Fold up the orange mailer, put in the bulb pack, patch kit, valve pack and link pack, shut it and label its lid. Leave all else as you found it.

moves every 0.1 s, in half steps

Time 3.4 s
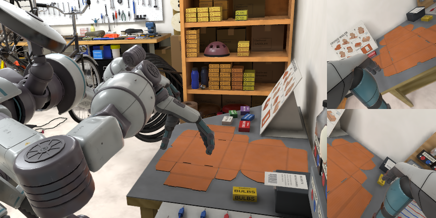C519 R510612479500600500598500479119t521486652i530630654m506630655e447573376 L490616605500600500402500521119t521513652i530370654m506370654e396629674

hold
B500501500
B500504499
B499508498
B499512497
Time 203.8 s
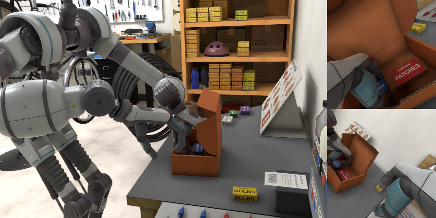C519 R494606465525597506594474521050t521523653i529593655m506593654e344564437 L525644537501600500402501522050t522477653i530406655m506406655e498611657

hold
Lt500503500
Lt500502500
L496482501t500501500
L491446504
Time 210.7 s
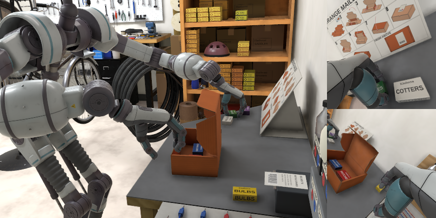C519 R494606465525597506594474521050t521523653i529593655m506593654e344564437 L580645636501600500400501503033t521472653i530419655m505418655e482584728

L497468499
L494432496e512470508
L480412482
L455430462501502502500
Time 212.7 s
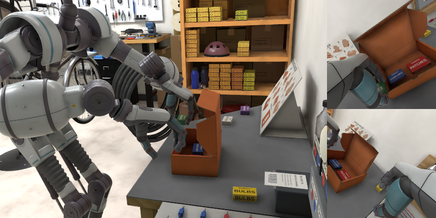C519 R494606465525597506594474521050t521523653i529593655m506593654e344564437 L512619557500600500402500518032t521472653i530420656m505419655e501606664

L472502360500504500500e505506358
L475502363497506499500e498500367
L502508376e497494391
L530514393e499488416
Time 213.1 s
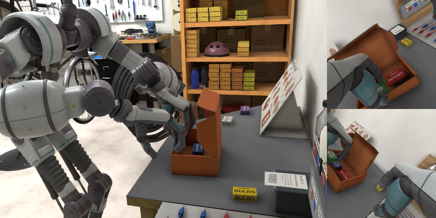C519 R494606465525597506594474521050t521523653i529593655m506593654e344564437 L507620526500600501402500521032t521472653i530420656m505419655e502606637

L558524412e514468445
L565538431e522460468
L552558458e512480491
L529578482e493512509
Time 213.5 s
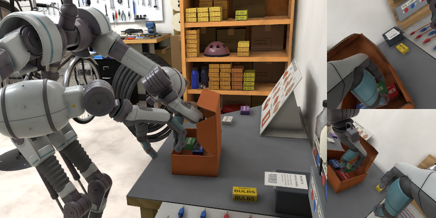C519 R494606465525597506594474521050t521523653i529593655m506593654e344564437 L518627511500600501402500521032t521472653i530420656m505419655e504600628

L512576497
L507554501t502491498i499507498m500502499
L503528503t501497500i500502500m500501500
L501512504500500500500t500501500i500499500m500499500
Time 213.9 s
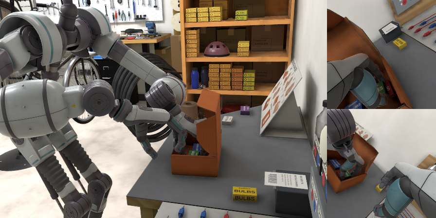C519 R494606465525597506594474521050t521523653i529593655m506593654e344564437 L519639510500600500402500521033t522473653i530420656m505419654e502605630

L501502502
Li500499500m500499500
Lt500501500i500499500m500498500
Lt500503500i500497500m500496500
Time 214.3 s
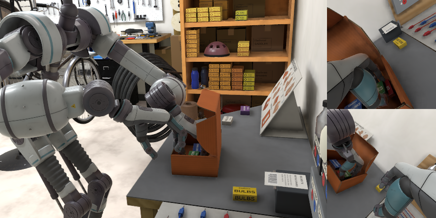C519 R494606465525597506594474521050t521523653i529593655m506593654e344564437 L519639510500600500402500521036t521474654i530418656m505417655e502605630

Lt500506500i500492499m500491500
Li500489499m500488500
Lt500502500i500492499m500492500
Lt500499500m500498500
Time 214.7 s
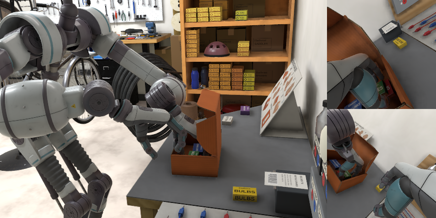C519 R494606465525597506594474521050t521523653i529593655m506593654e344564437 L519639511500600500402500521052t521479654i530408655m505406654e502605630

Lt500497500
hold
hold
R525512498496486500500t500496500i500503500m500504500 L493462503
R549522500489474500500t500493500i500507500m500507500 L480428510e515478494
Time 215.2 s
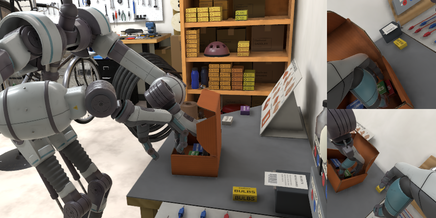C519 R497607465525597505593474527053t521521653i529595655m506595654e346566437 L518634511500600500402500521049t521477654i530408655m505407654e502604630

R567528501487466499500t500492500i500508500m500508500 L465416531e517478510
R566528499487464499500 L454436562e514490535
R565528500487464499500 L447448593500502500500e510502563
R563526501487464499500 L448458613499506498500e507504588
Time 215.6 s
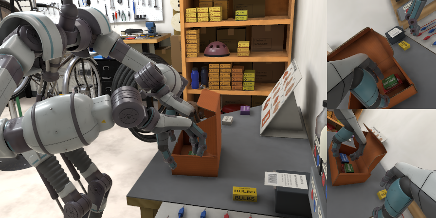C519 R508613464525597503585477548066t521515653i529601655m506601654e363581440 L510622521501600499402501522049t521477654i530408655m505407654e505602636

R563524501487466499500 L471470628500514494500e509496624
R565524500487466499500 L500480636499520492500e509484656
R565528502487466501500 L519488639499524492500e500472679
R565526500487466501500 L525490637496526491500e486468686
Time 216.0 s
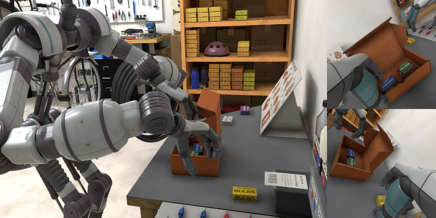C519 R523619464525597501568482571067t521515653i529601655m506601654e382588444 L509617550507600497407508535049t521477654i530408655m505407654e506599665

R560524500487468499500 L524488630496526491500e456488681
R556526499487470499500 L523490627496524491500e427510673
R555522497487470499500 L525482621494522491500e411508665
R556524499487470501500 L533478620495522493500e404500657
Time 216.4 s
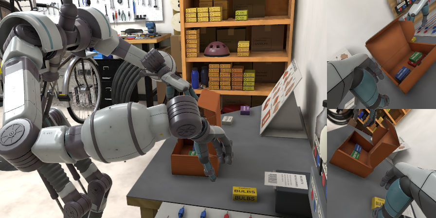C519 R533623464526597499553487584067t521515653i529601655m506601654e399590449 L514614572512599492414515548049t521477654i530408655m505407654e494599700

R558524498487470501500 L540470615495522493500e402490643
R556524499487470501500 L545462607493520492500e418454639
R555524497489470500500 L546458594491518493500e438416630
R558524498487470499500 L530468559e465428585
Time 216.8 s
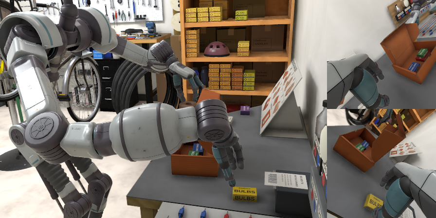C519 R546629463526596497531495595067t521515653i529601655m506601654e417588455 L523606596516598485423522560049t521477654i530408655m505407654e478590728

R558524498487470499500 L513486523497504499500e486466534
R539518500491480499500
hold
R501500497
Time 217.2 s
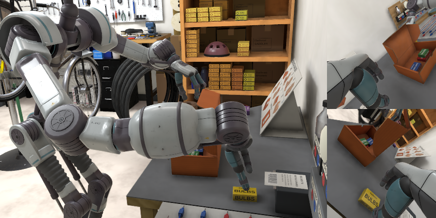C519 R552632463527596495519499598067t521515653i529601655m506601654e429585460 L524606597516597485424522561049t521477654i530408655m505407654e476586732

hold
L498500501
hold
hold
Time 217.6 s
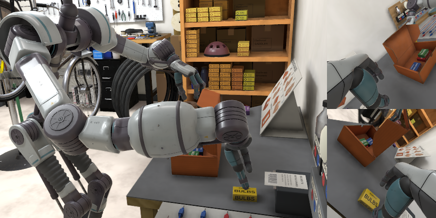C519 R552631463527596495519500598067t521515653i529601655m506601654e429585460 L524606597516597484424522561049t521477654i530408655m505407654e476586732

L502502499
hold
hold
hold
hold
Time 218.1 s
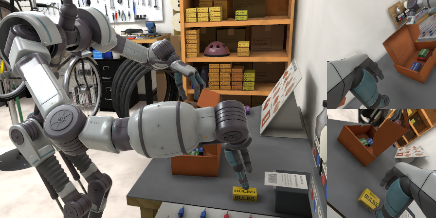C519 R552631463527596495520500598067t521515653i529601655m506601654e429585460 L524606597516597485424522561049t521477654i530408655m505407654e476586732

R499522498i500499500
R497542497498502501500
R497552497
R499542496500502500500t500501500
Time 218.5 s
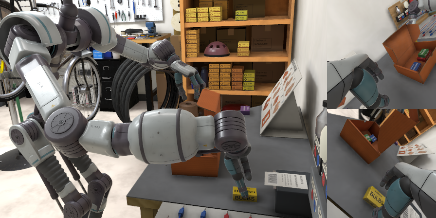C519 R552638462527596494520500598067t521514653i529601655m506601654e428587461 L524606597516597485424522561049t521477654i530408655m505407654e476586732

R499536498
R500534500
R500522500
hold
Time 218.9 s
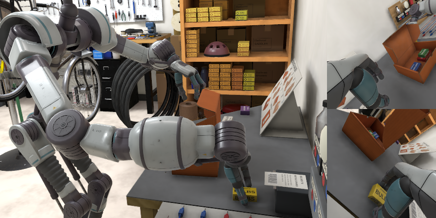C519 R552644462527596494521500598066t521515653i529601655m506601654e429590463 L524606597516597485424522561049t521477654i530408655m505407654e476586732

hold
Rt500502500i500498500m500498500
Rt500505500i500495500m500495500
hold
Rt500505500i500495500m500495500
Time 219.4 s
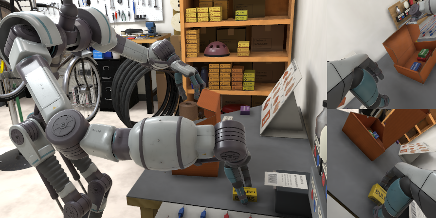C519 R552644462527596494521500598058t522519653i529597655m506597654e429590463 L524606597516597485424522561049t521477654i530408655m505407654e476586732

Rt500504500i500495500m500495500
Rt500504500i500494500m500495500
Rt500503500i501494500m500495500
Rt500504500i501494500m500495500
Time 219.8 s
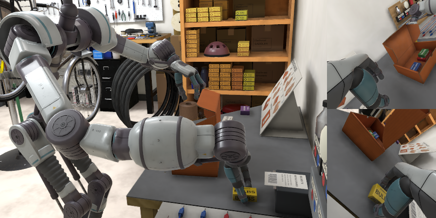C519 R552644462527596494521500598047t522523653i530589655m506591654e428590463 L524606597516597485424522561049t521477654i530408655m505407654e476586732

Rt500504500i500494500m500495500
Rt500504500i500494500m500495500
Rt500504500i500494500m500495500
Rt500499500i500500499m500495500
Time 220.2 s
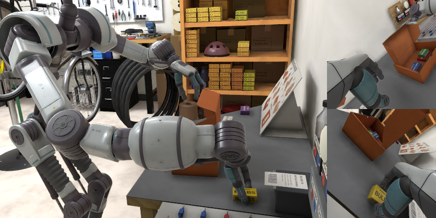C519 R552644462527596494521500598040t522525654i530585655m506586655e428590463 L524606597516597485424522561049t521477654i530408655m505407654e476586732

Rt500503500i500497499m500500499
Rt500507499i500495499m500500499
Rt501511498i500493499m500499499
Rt501511498
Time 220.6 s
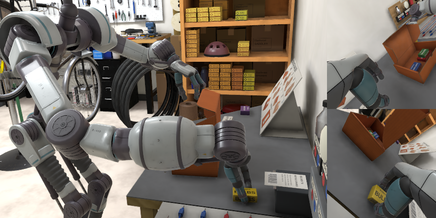C519 R552644462527596494521500598039t521526653i530584655m506586654e428590463 L524606597516597485424522561049t521477654i530408655m505407654e476586732

Rt501511498i499492498m500496499
hold
hold
hold
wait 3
